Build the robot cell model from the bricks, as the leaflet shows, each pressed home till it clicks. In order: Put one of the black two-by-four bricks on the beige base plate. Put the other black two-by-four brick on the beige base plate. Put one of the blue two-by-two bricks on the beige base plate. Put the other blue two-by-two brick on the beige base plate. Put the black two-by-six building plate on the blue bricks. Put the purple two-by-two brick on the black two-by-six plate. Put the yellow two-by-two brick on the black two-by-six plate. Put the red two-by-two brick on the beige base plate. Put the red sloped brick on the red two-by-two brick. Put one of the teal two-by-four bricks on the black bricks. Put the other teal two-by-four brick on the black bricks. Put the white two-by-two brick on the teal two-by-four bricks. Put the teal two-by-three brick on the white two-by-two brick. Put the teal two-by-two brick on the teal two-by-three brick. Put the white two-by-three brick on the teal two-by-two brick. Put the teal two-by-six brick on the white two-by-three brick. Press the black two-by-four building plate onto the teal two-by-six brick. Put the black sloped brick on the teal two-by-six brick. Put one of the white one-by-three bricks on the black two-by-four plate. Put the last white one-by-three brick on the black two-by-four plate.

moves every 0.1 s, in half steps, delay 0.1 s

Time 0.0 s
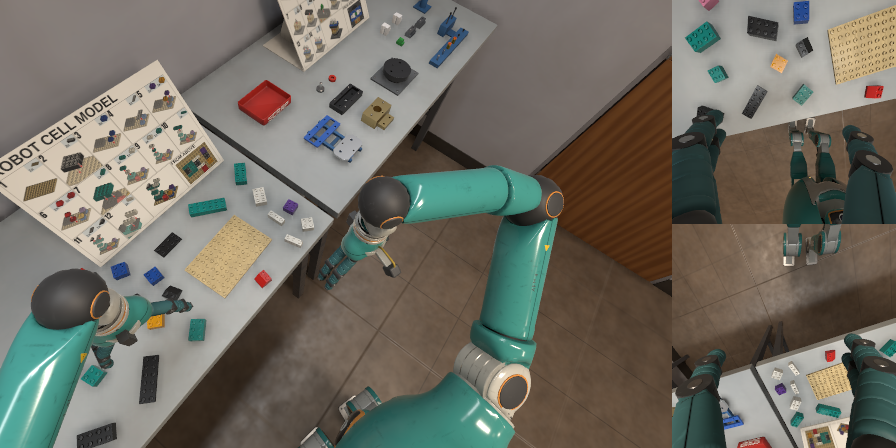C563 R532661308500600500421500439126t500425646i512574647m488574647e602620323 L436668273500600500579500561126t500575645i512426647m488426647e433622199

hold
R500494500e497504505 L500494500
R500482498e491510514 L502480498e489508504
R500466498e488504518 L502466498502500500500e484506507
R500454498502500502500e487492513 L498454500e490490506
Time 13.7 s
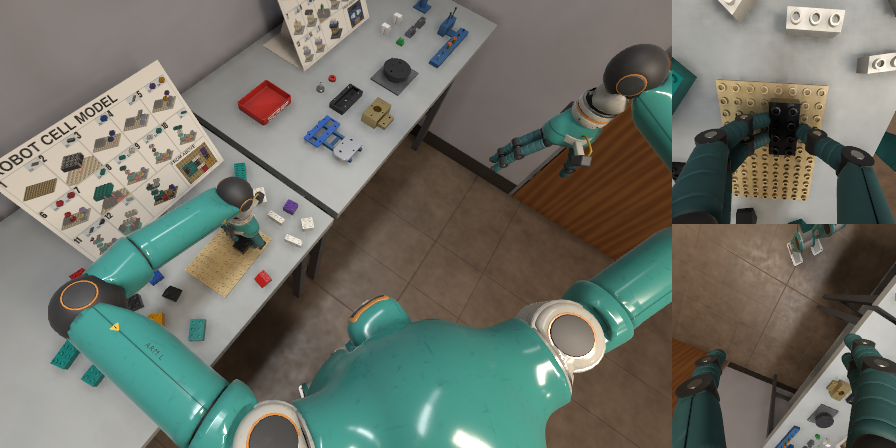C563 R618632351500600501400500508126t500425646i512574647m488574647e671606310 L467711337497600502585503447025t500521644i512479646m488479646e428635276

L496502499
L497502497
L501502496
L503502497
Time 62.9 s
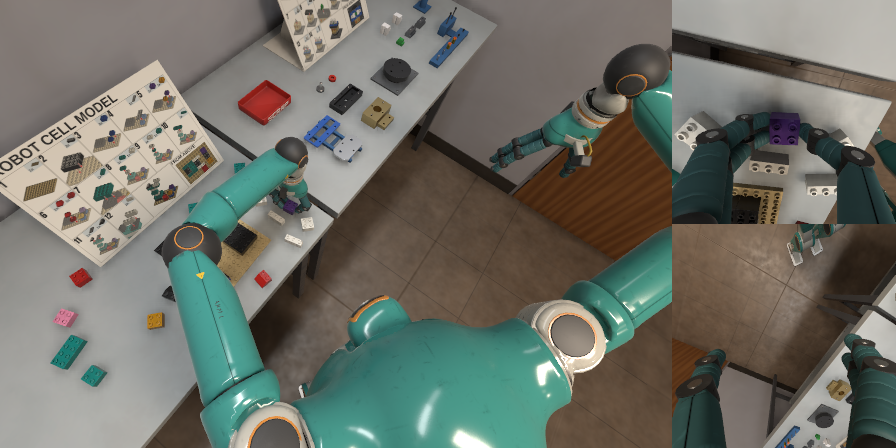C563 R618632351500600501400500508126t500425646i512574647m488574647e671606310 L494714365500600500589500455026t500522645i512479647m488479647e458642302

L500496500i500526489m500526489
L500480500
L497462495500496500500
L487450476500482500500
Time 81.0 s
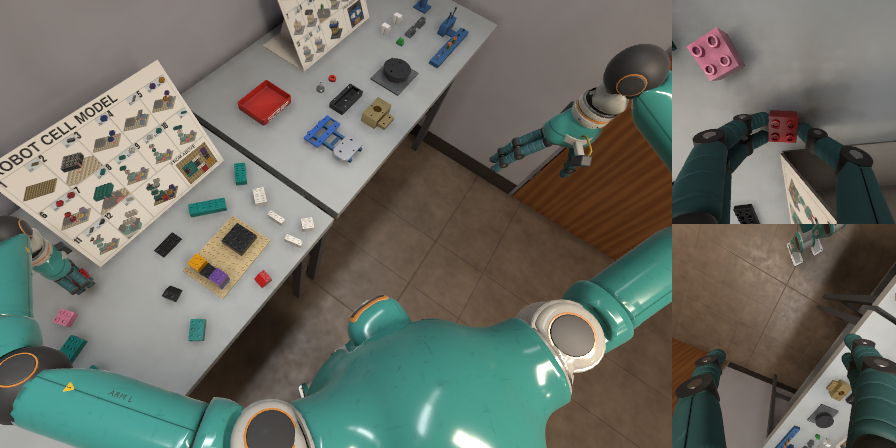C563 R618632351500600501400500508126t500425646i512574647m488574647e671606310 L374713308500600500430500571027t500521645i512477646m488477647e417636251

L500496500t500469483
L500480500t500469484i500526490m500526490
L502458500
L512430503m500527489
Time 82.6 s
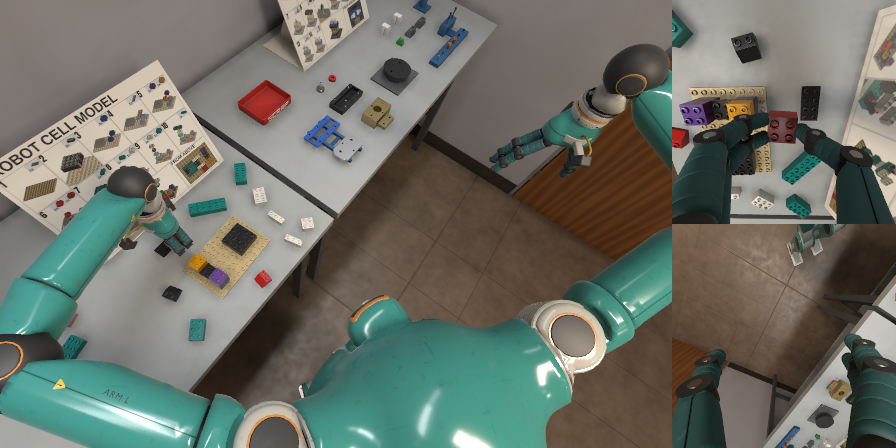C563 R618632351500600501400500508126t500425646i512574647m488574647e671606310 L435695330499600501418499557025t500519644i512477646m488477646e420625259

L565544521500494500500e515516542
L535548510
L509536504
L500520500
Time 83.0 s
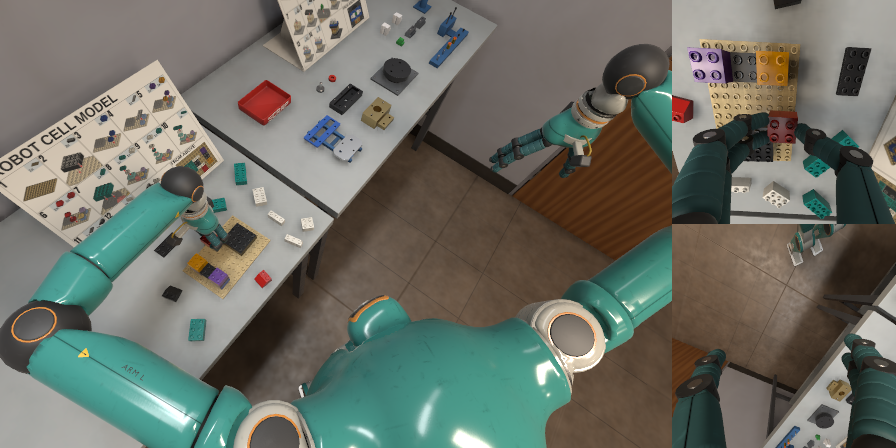C563 R618632351500600500400500508126t500425646i512574647m488574647e671606310 L447704334499600501416499554025t500519644i512477646m488477646e423628266

hold
hold
hold
hold
hold
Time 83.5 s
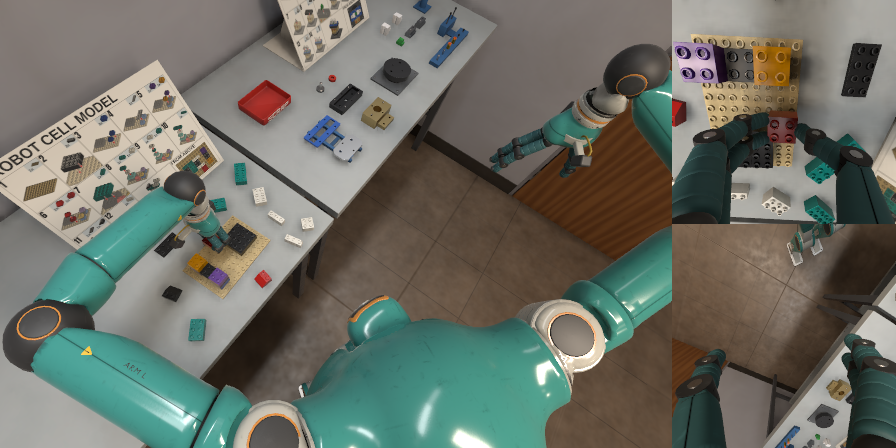C563 R618632351500600501400500508126t500425646i512574647m488574647e671606310 L447705334499600501416499554025t500519644i512477646m488477646e423629265

hold
L489510493497500495500
L481518485495498493500
L482522488497498493500
L491520494499500496500
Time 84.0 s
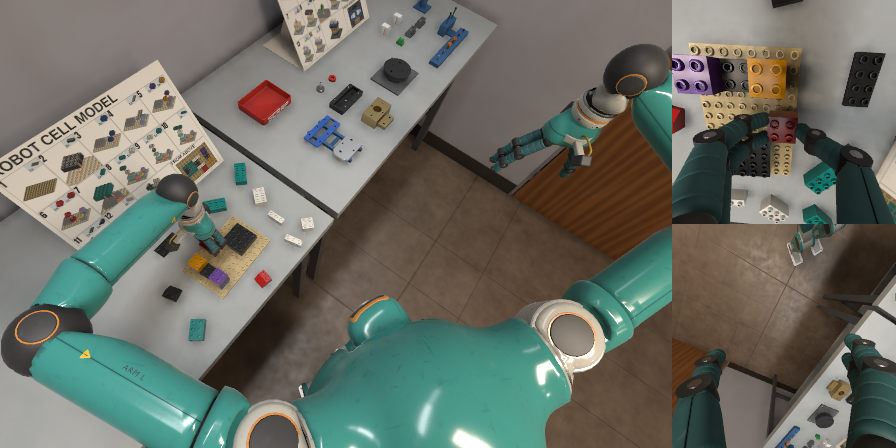C563 R618632351500600501400500508126t500425646i512574647m488574647e671606310 L444709331503600499415504553025t500519644i512477646m488477646e422630264

L497514497t500470485i500526489
L500508498
L500504500
hold
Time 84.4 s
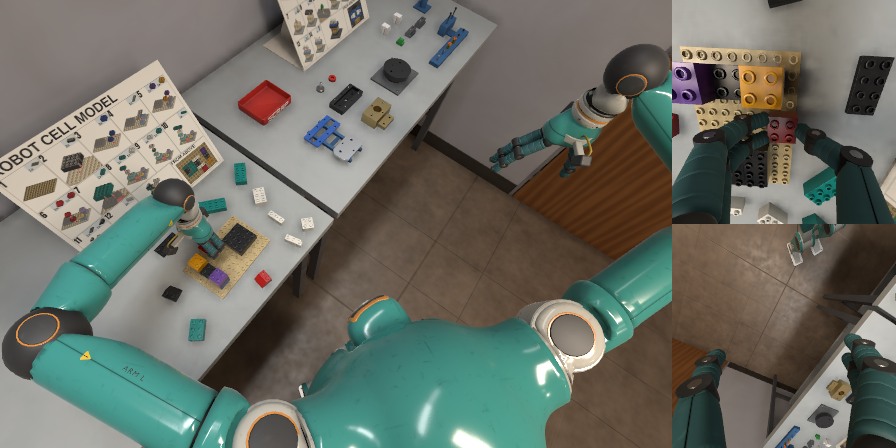C563 R618632351500600501400500508126t500425646i512574647m488574647e671606310 L443711331504600499415504553025t500519644i512477646m488477646e421632263

L502502500
hold
L502500502
L498500502
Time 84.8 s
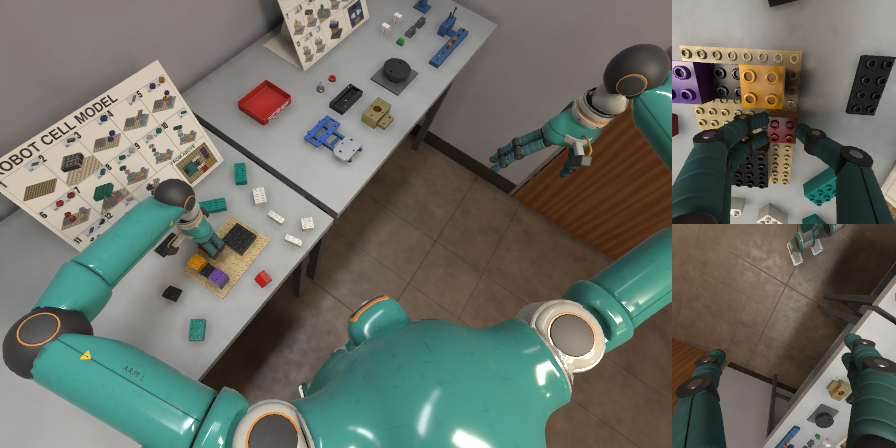C563 R618632351500600501400500508126t500425646i512574647m488574647e671606310 L443711331504600498415504553025t500519644i512477646m488477646e422632264

L496502499
L497502497
L501502496
L503502497
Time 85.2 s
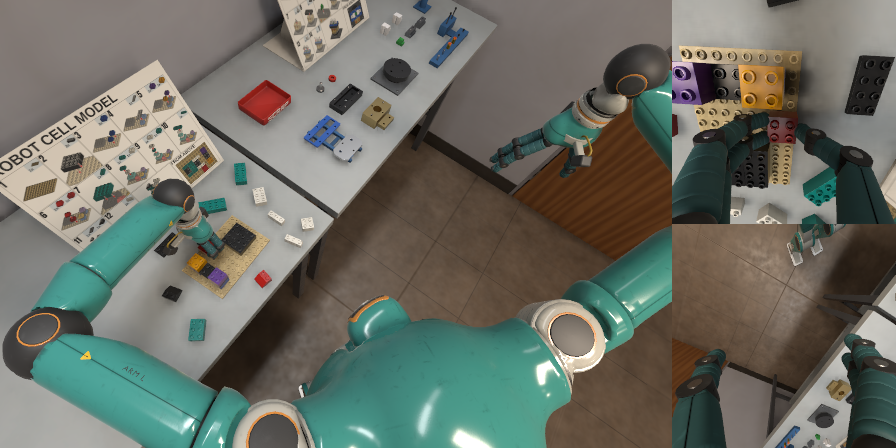C563 R618632351500600501400500508126t500425646i512574647m488574647e671606310 L443711331504600499415504553025t500519644i512477646m488477646e421632263

L502504498
L500508500
L500512500
L500514500
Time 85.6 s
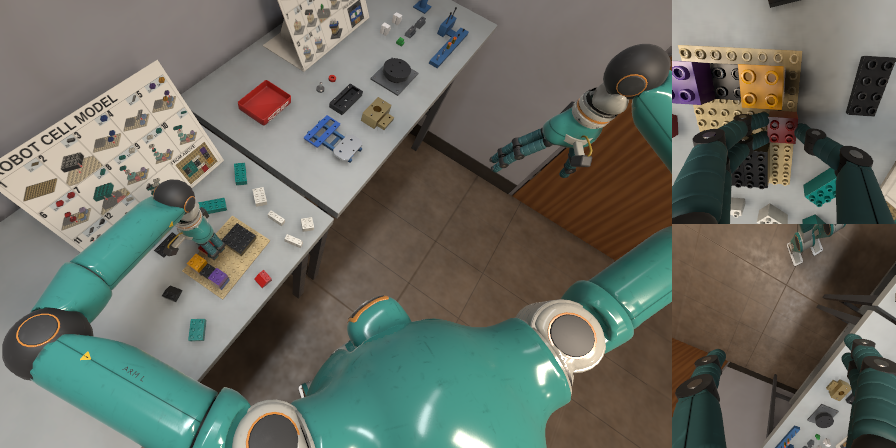C563 R618632351500600501400500508126t500425646i512574647m488574647e671606310 L443711331504600499415504553025t500519644i512477646m488477646e421632263

L500518498
L500518498
hold
hold
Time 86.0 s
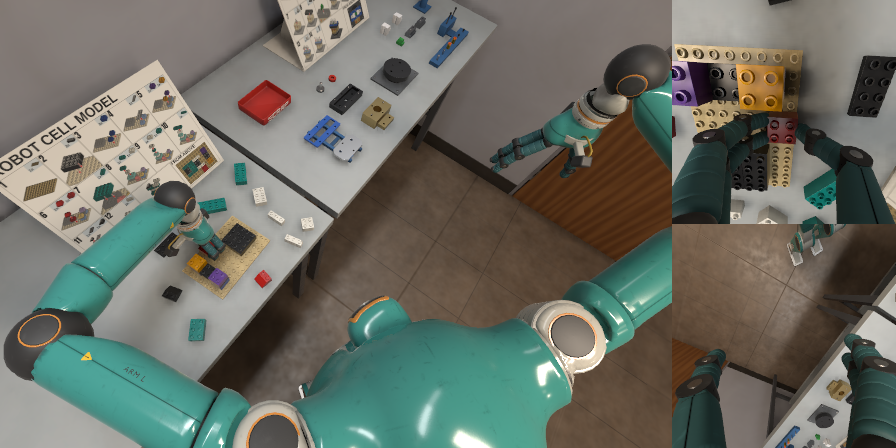C563 R618632351500600500400500508126t500425646i512574647m488574647e671606310 L443712331504600499415504553025t500519644i512478646m488478646e421632263

hold
L500508500t500477490i500520493m500521492
L498500500500500500500t500492497i500507498m500507498
L498498500t500501500i500499500m500499500
L500496500t500502500i500498500m500498500
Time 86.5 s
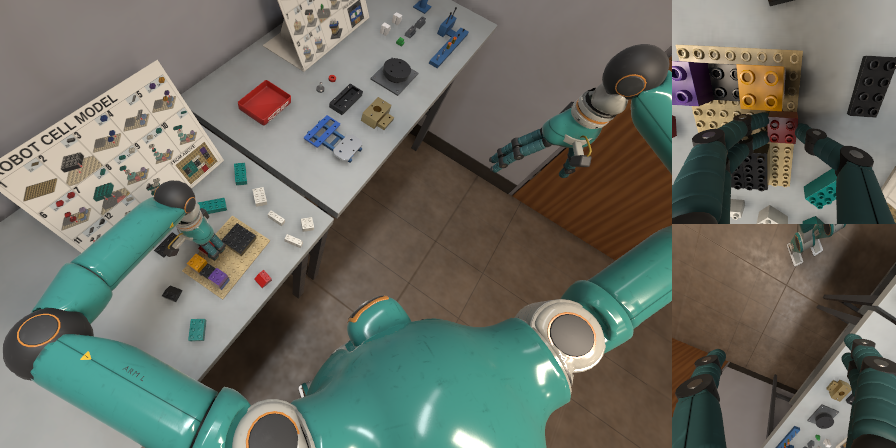C563 R618632351500600500400500508126t500425646i512574647m488574647e671606310 L443712331504600499415504553027t500521645i512476646m488476646e421632263

L500484500t500503500i500497500m500497500
L500468502t500503500i500497500m500496500
L500452502t500511500i500491500m500491500
L500442500i500493500m500493500
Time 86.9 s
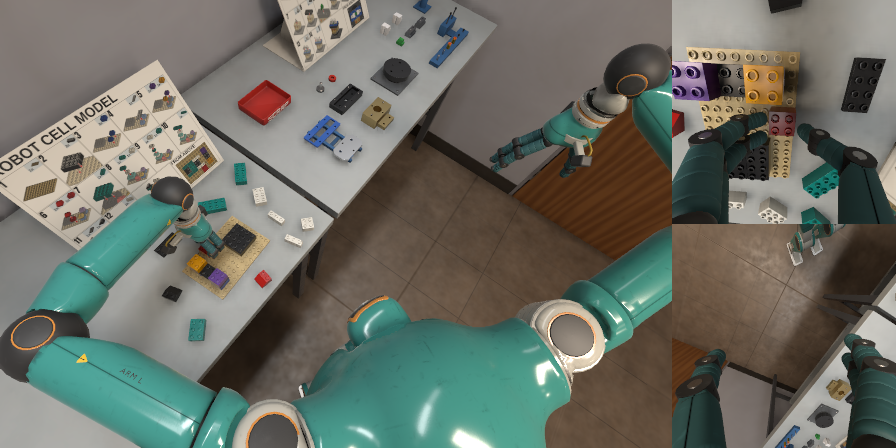C563 R618632351500600501400500508126t500425646i512574647m488574647e671606310 L443705331504600499415504553037t500526645i512472646m488472646e421629262

L500448498
L500462500
L500482500
hold
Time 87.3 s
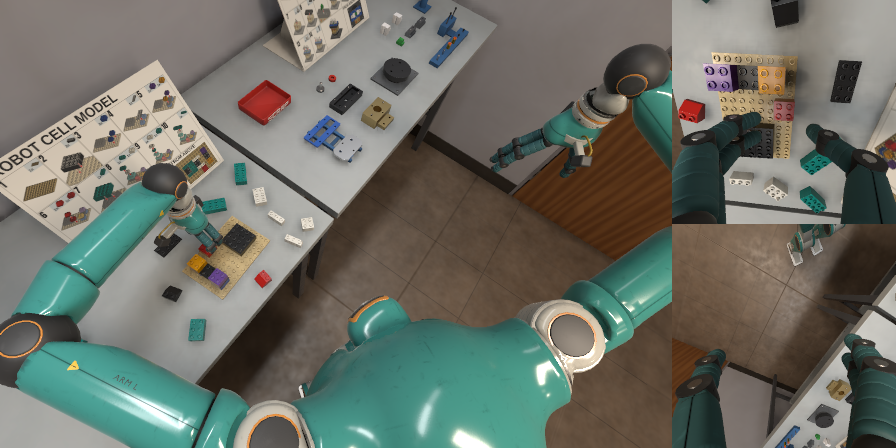C563 R618632351500600501400500508126t500425646i512574647m488574647e671606310 L443696331504600499415504553049t500533645i512467646m488467646e421626261

Lt500501501i500500501
hold
Li500500501
Lt500506502i500494502m500494502
Lt500519504i500481503m500481504
L500500500t500530502i500468501m500470502
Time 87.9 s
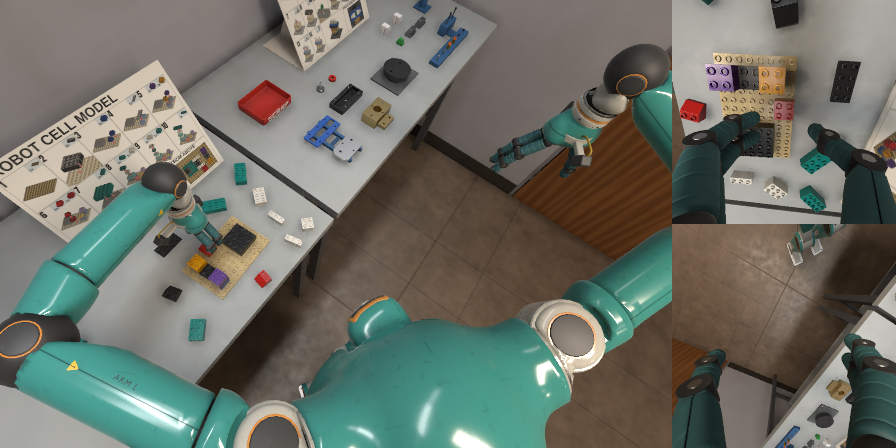C563 R618632351500600501400500508126t500425646i512574647m488574647e671606310 L443697331504600499415504553063t500541648i512461649m488461649e421626261

Lt500533498i500467498m500470499
Lt500524496i500476496m500476496
Lt500514497m500486497
Lt500506498
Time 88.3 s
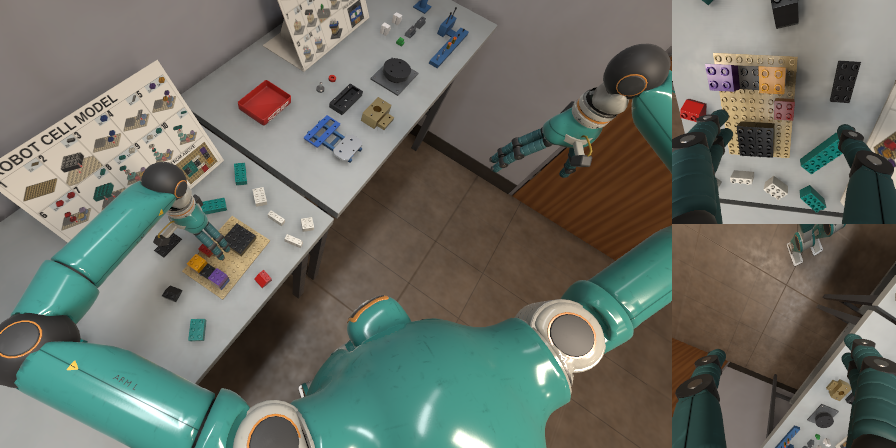C563 R618632351500600501400500508126t500425646i512574647m488574647e671606310 L443697331504600499415504553126t500574646i512428647m488429647e421626261

Li500498500
L500500500500502500500t500496500i500505500m500504500
L507498497500510500500t500487500i500513500m500512500
L518496492500522500500i500512500m500512500
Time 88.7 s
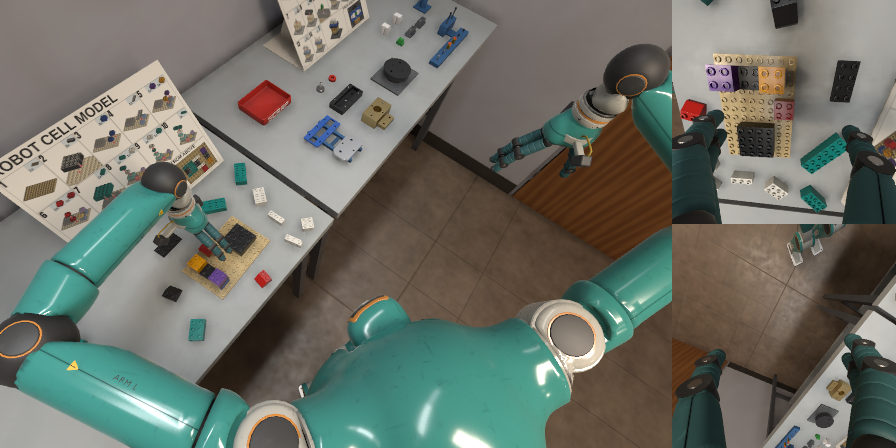C563 R618632351500600501400500508126t500425646i512574647m488574647e671606310 L444696331504600499417504556121t500570646i512432647m488432647e421626261

L530494486502538500500t500489500i500511500m500511500
L537492482502552500500t500493500i500511500m500511500e499488494
L542492479502558500500t500495500i500512500m500511500
L546490478502560500500t500495500i500511500m500511500
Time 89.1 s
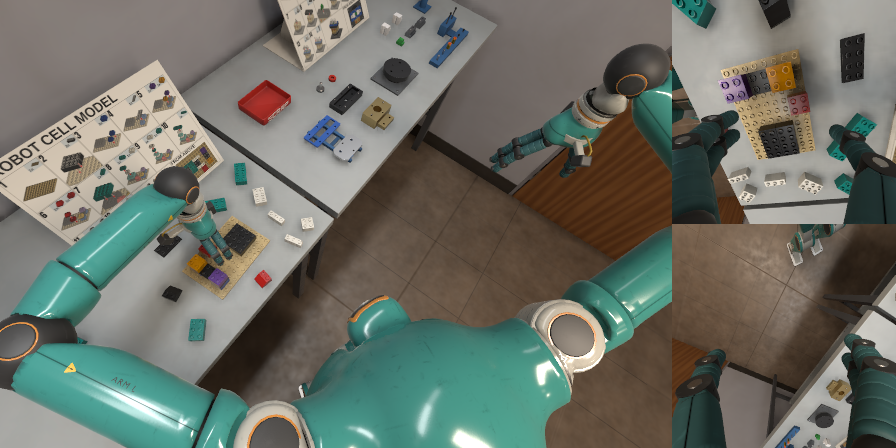C563 R618632351500600501400500508126t500425646i512574647m488574647e671606310 L452695327503600499442502582095t500558646i512447647m488446647e421624260

L546490478502562500500t500494499i500511497m500511498
L546490478502562500500t500492500i500512493m500511494
L546490478502562500500t500492500i500513488m500512489
L546490478502562500500t500491499i500511487m500512486
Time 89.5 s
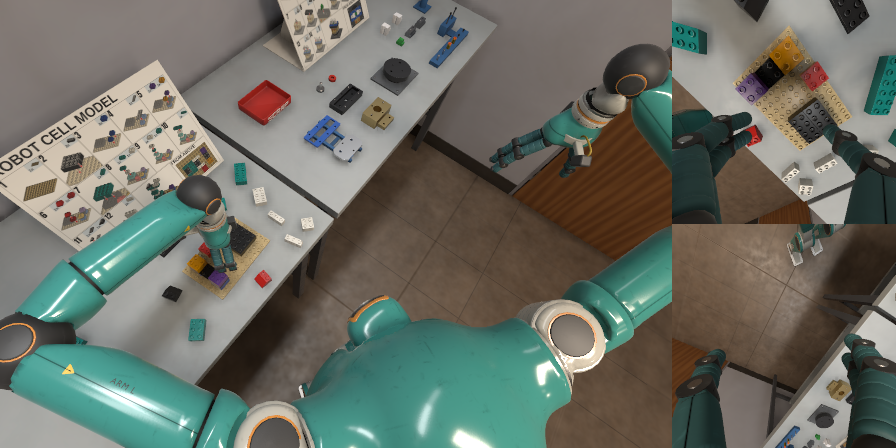C563 R618632351500600500400500508126t500425646i512574647m488574647e671606310 L462692322502600500486500599072t500550646i512462640m488461641e421623261

L546490478500562500500t500491495i500504493m500504493
L546490478500562502500t500491492i500502495m500503494e506492512
L546492478502562502500t500491488m500501497e507490514
L546496478502562500500t500494492
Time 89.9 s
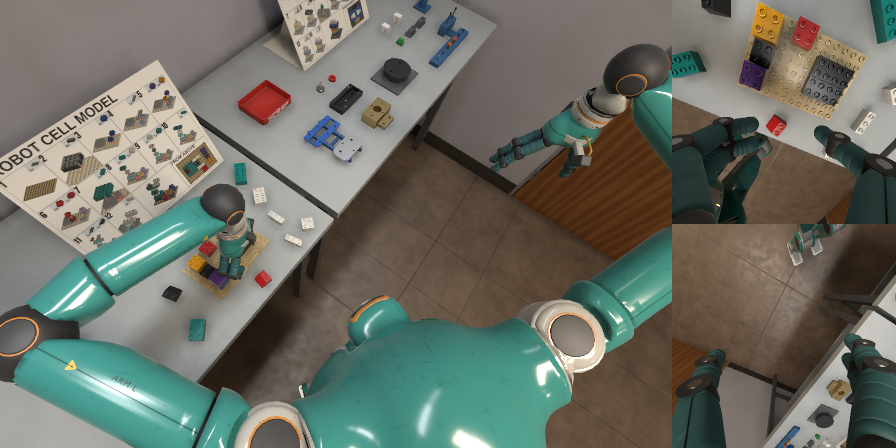C563 R618632351500600501400500508126t500425646i512574647m488574647e671606310 L472690318501600500533500594053t500538638i512468631m488468632e422622263

L546510478500562500500t500497494
L541528481500558500500t500498496
L530562484500542500500t500497497
L519586490500524500500t500498502i500503499m500503499
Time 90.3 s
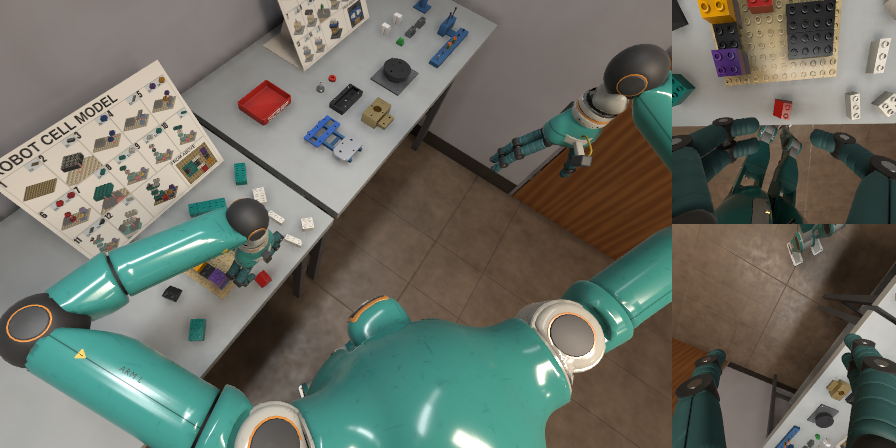C563 R618632351500600501400500508126t500425646i512574647m488574647e671606310 L481697313500600500569500573049t500534631i512468631m488468631e424626267

L509576496500510500500t500500501i500500499m500501500
L502548500t500500498i500499500m500499500
L500524500i500499500m500499500
Lt500499498
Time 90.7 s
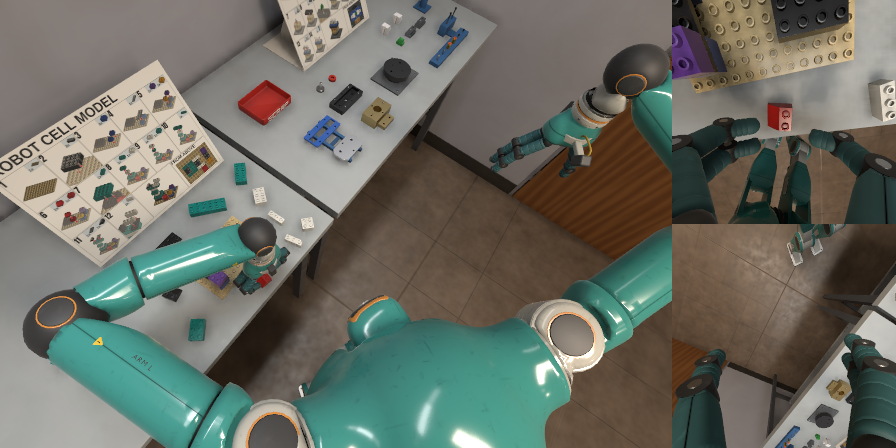C563 R618632351500600501400500508126t500425646i512574647m488574647e671606310 L482709313500600500572500569047t500533630i512468630m488469630e424633270

hold
hold
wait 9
L494510499
L490522500
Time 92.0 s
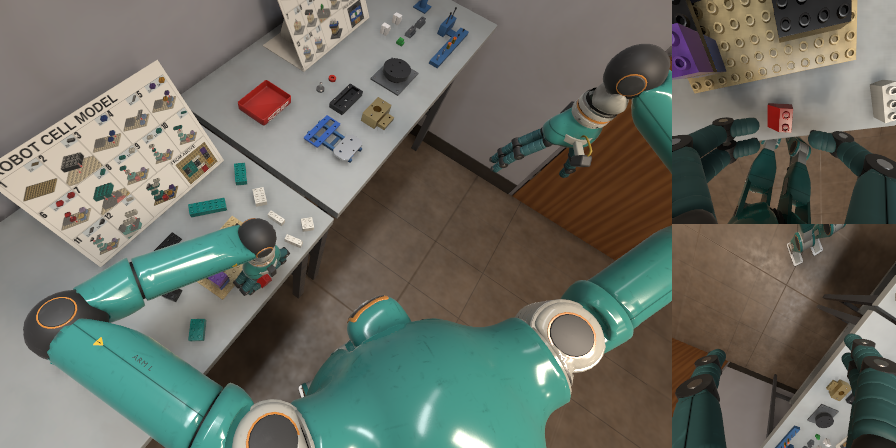C563 R618632351500600501400500508126t500425646i512574647m488574647e671606310 L482710313500600500572500569047t500533629i512468630m488469630e424634269

L490534500e500510500
L496536499e503512503
L498530500
L500520500500500500500
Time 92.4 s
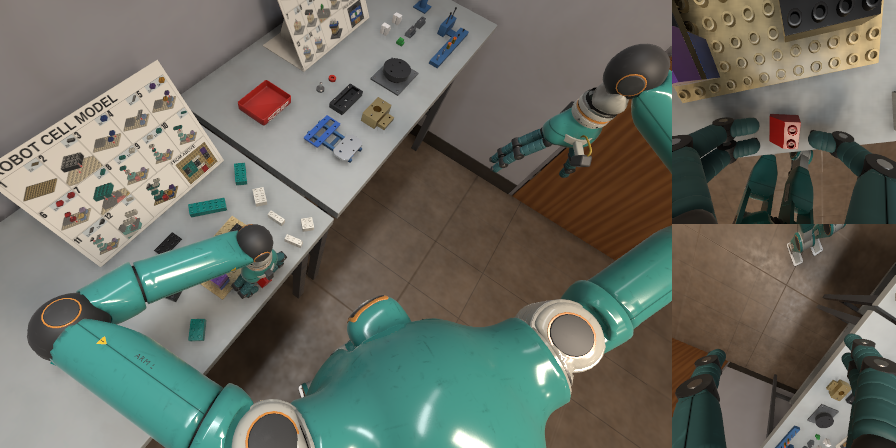C563 R618632351500600501400500508126t500425646i512574647m488574647e671606310 L480717313500600500572500569047t500533629i512468630m488469630e424636269

L500512500
hold
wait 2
Lt500496500i500505500m500505500
hold
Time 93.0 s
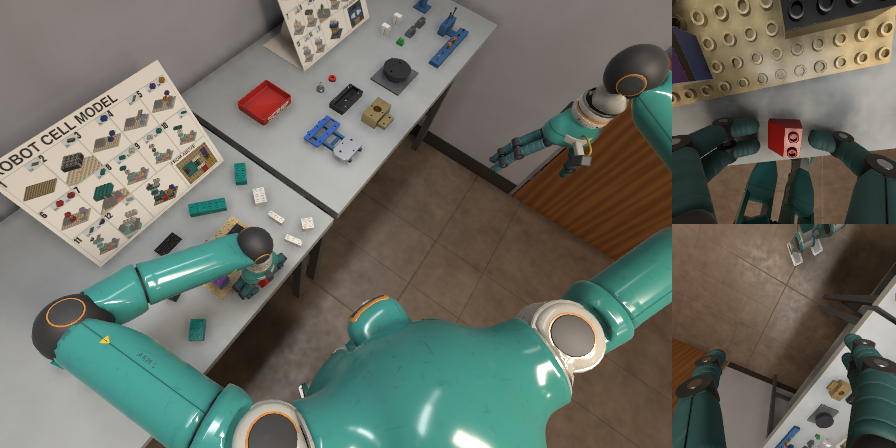C563 R618632351500600501400500508126t500425646i512574647m488574647e671606310 L480718313500600500572500569047t500533629i512469630m488469630e424637269

Lt500496500
Lt500495500i500505500m500505500
Li500505500m500505500
hold
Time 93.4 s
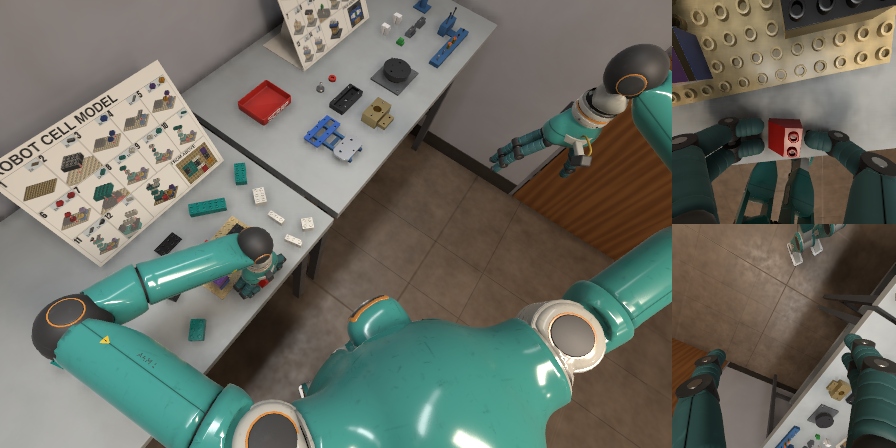C563 R618632351500600501400500508126t500425646i512574647m488574647e671606310 L480718313500600500572500569035t500527630i512474630m488475630e424637269

Lt500497500i500505501m500504501
Li500505501m500504501
Lt500497500i500505500m500505500
Lt500498499i500503499m500503499
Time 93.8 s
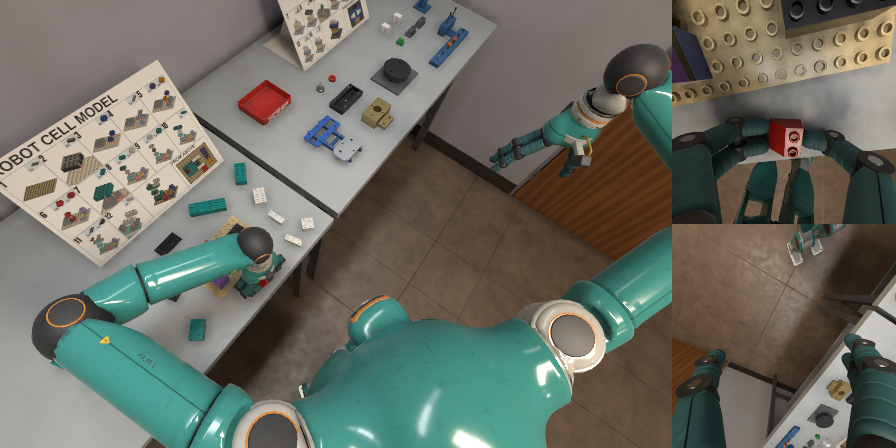C563 R618632351500600501400500508126t500425646i512574647m488574647e671606310 L480718313500600500572500569028t500524630i512479631m488479631e424637269

Lt500490495i500508496m500508496
Lt500483490i500514492m500513492
Lt500482489i500515491m500515492
Lt500481490i500517492m500517492
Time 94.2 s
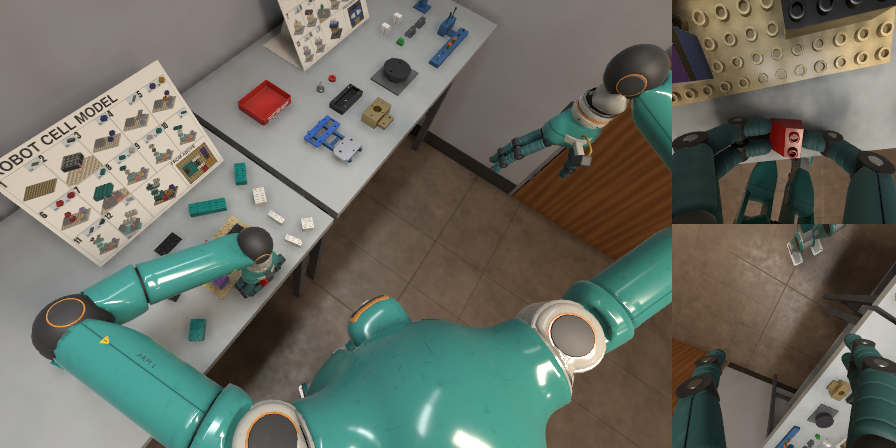C563 R618632351500600501400500508126t500425646i512574647m488574647e671606310 L480718313500600500572500569025t500523629i512480630m488480630e424637269

hold
Lt500481489
hold
L500490500
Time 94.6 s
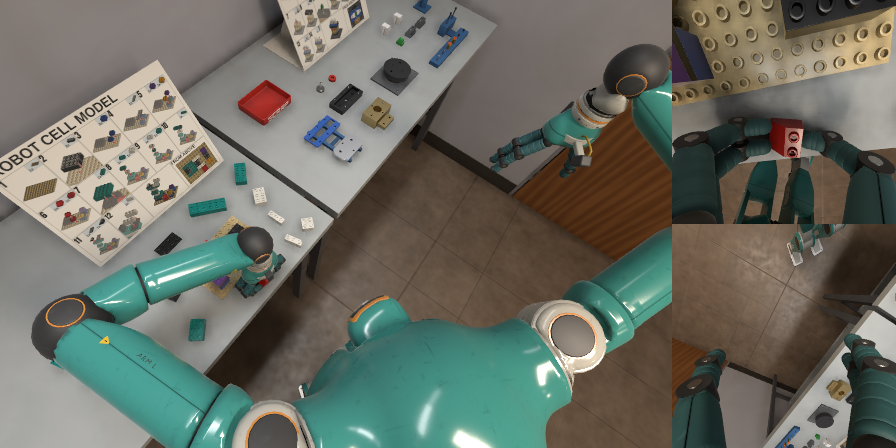C563 R618632351500600501400500508126t500425646i512574647m488574647e671606310 L480718313500600500572500569025t500523629i512480631m488480630e424637269

L500472500
L491450504500510500500
L475436511500526500500
L459438517500540500500
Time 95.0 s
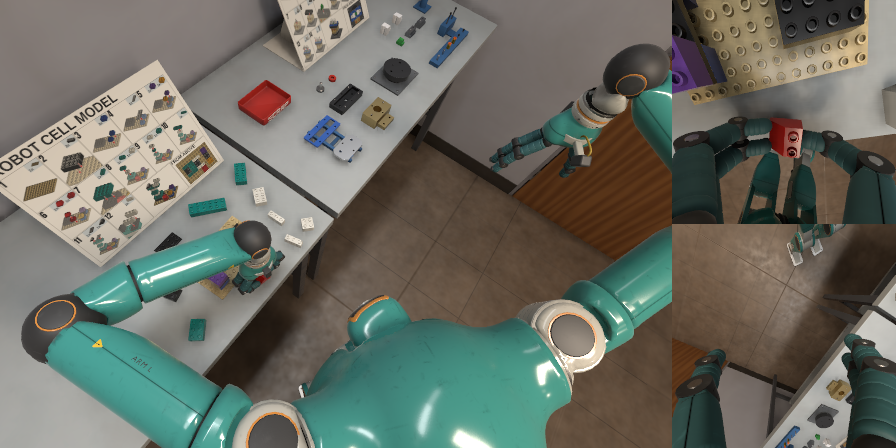C563 R618632351500600501400500508126t500425646i512574647m488574647e671606310 L478708314500600500578500562025t500523629i512480631m488480631e423631267

L450456521498550500500
L443468524498556500500
L443472524500556500500i500518490
L443474524500556500500
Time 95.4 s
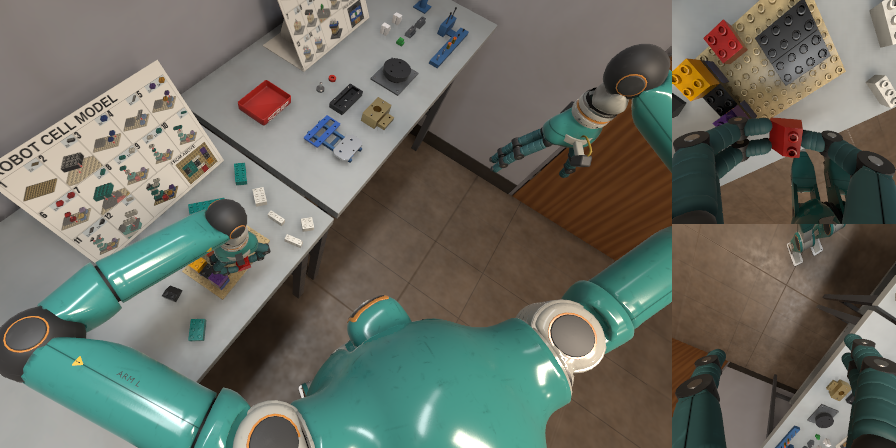C563 R618632351500600500400500508126t500425646i512574647m488574647e671606310 L466700318500600500596500527025t500523629i512480631m488480631e421627261

L443472524500558500500
L443472524500558500500e497482487
L443472524500558502500
L443476524500558502500
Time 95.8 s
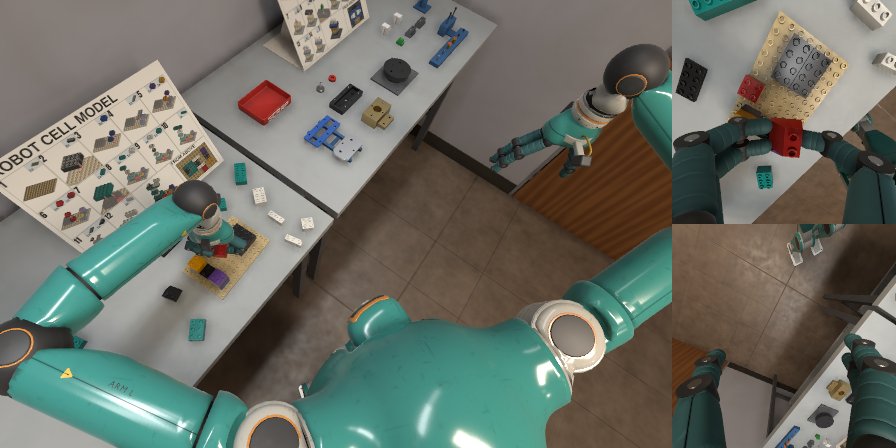C563 R618632351500600501400500508126t500425646i512574647m488574647e671606310 L453694323500600499599500484025t500523629i512480631m488480631e420624259

L443482524500558500500
L450510519500550500500
L466548513500534500500
L482564508500520500500
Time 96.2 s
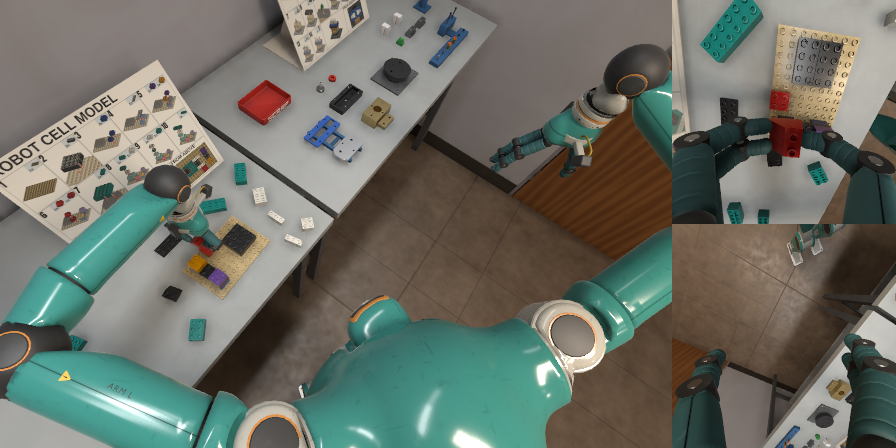C563 R618632351500600501400500508126t500425646i512574647m488574647e671606310 L443696327500600499587499450025t500523629i512480631m488480631e420626259

L495552505
L500530502
hold
hold
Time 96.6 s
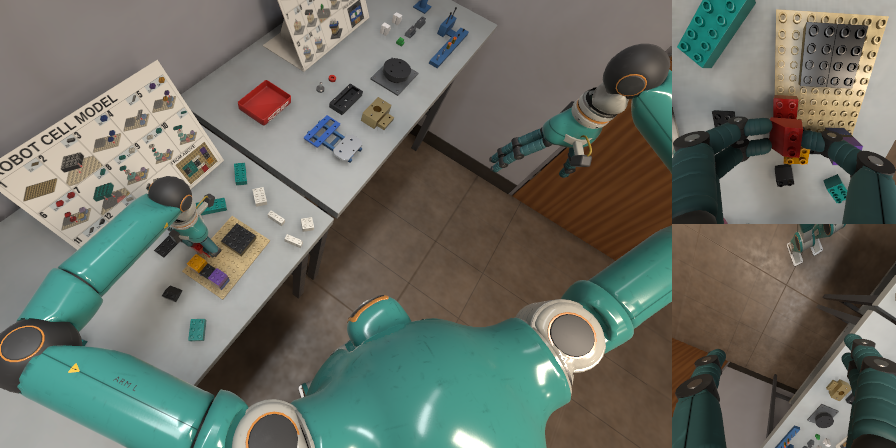C563 R618632351500600501400500508126t500425646i512574647m488574647e671606310 L442704328500600499585500447025t500523629i512480631m488480631e420629260

hold
hold
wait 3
L505502505505500505500
L509508512508498510500
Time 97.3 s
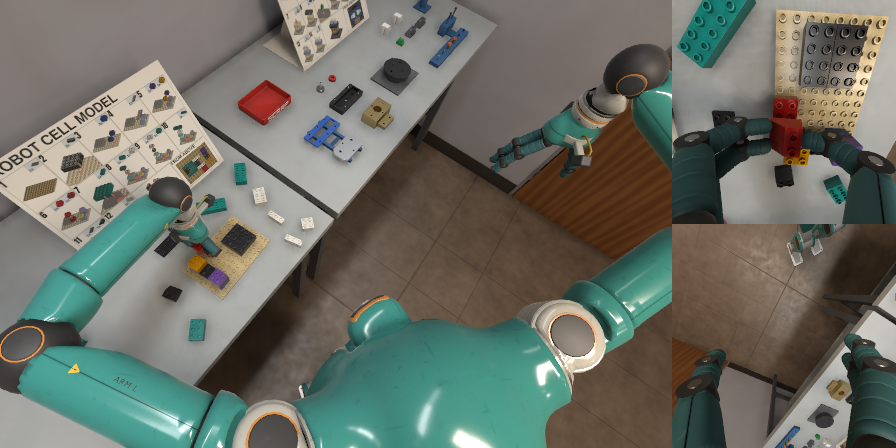C563 R618632351500600501400500508126t500425646i512574647m488574647e671606310 L442704329498600501585502447025t500523629i512480631m488480631e420629260

L509518512506498508500
L506528508505500505500t500481490m500518490
L503528503
L502520500
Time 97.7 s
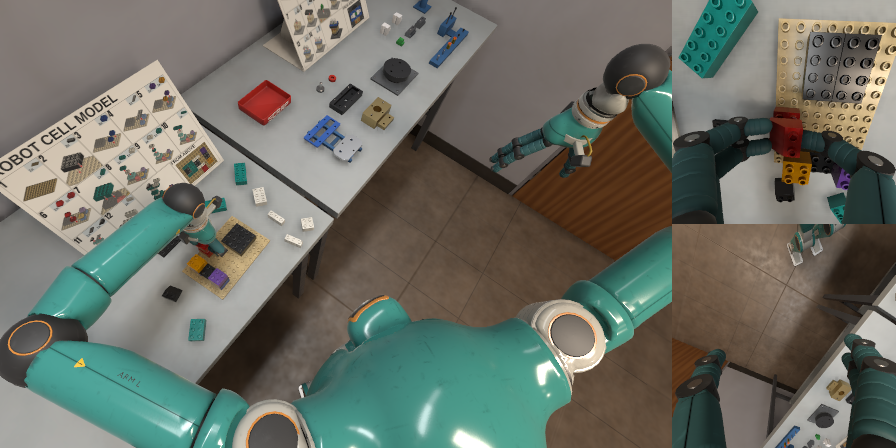C563 R618632351500600500400500508126t500425646i512574647m488574647e671606310 L444709330494600504585508448025t500523629i512481631m488481631e421632261

L500512500
L500508500
hold
L500502500
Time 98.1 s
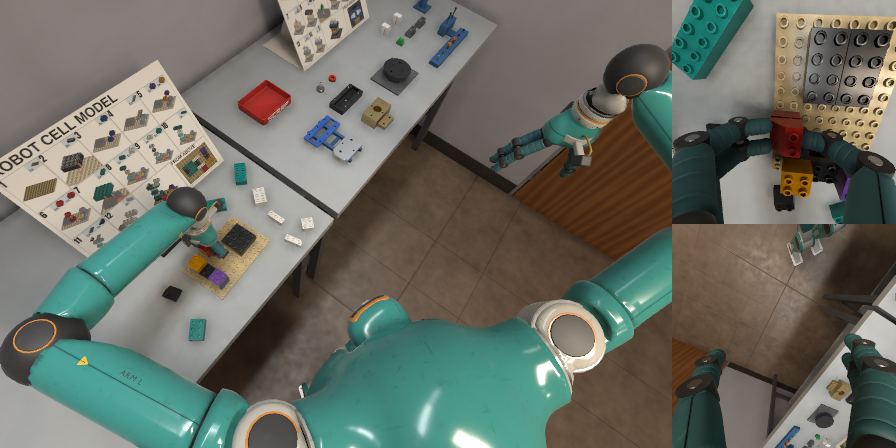C563 R618632351500600501400500508126t500425646i512574647m488574647e671606310 L444711330494600504585508448025t500523629i512481631m488481631e421633262

L502502500
L502502502
hold
L497502503
L496502501
L497502497
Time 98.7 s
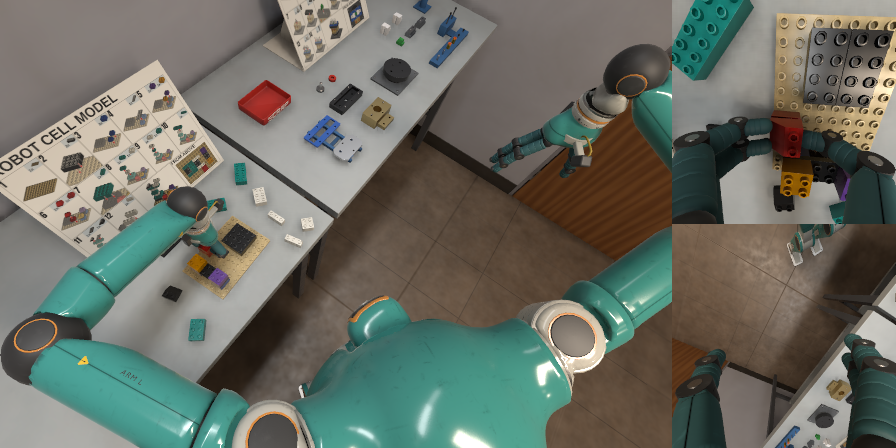C563 R618632351500600500400500508126t500425646i512574647m488574647e671606310 L444711331494600504585508448025t500523629i512481631m488481631e421633262

L499502496
L503502497
L502506498
L500508500
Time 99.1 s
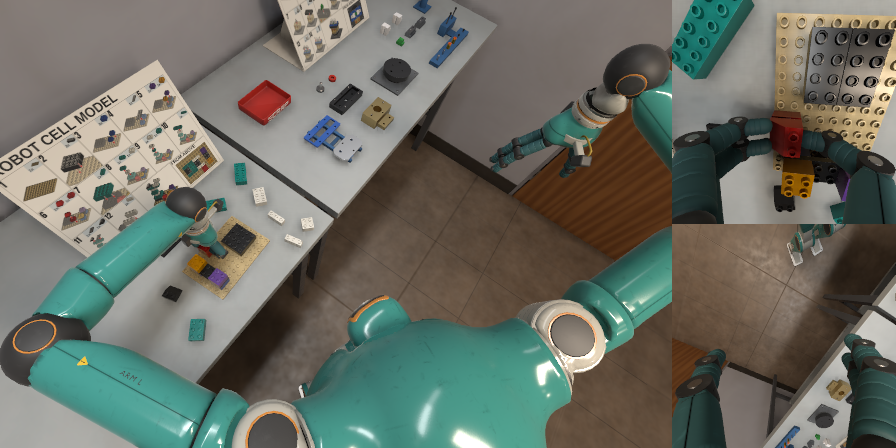C563 R618632351500600501400500508126t500425646i512574647m488574647e671606310 L444711330494600504585508448025t500523629i512481631m488481631e421633262

L500512500
L500514500
L500518500
L500518498
